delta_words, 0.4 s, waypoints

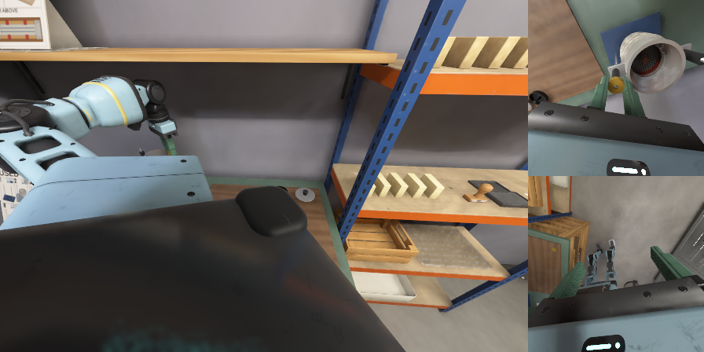R 457 114 -152, 1 100 0, 44 -1 -90, 110. L -354 339 585, 0 100 0, -77 0 63, 25. Base. Head 64 38. Camera 597, 0 62 79, 100 0 0

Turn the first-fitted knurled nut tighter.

R right 0 L right 0 cw 49 close 25 B500500500 E500500
